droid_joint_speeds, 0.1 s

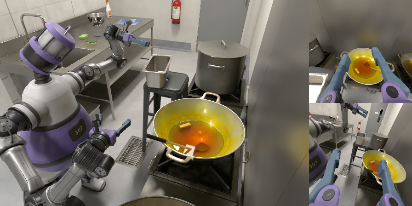R joints 54 22 -15 97 -65 85 -34, 467 -90 655, -18 98 -13, 98 18 -5, 100. L joints 34 78 32 133 71 -92 -122, 379 436 779, 96 12 -24, 20 -92 33, 59. Torso joints 68. Camera 847 -606 1172, -31 76 -57, 93 37 -1

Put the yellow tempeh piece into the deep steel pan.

[0.00, 0.00, 0.00, 0.00, 0.00, 0.00, 0.00, 0.00, -0.34, -0.06, -0.41, -0.09, -0.45, 0.17, 0.05, 0.57, 0.000]
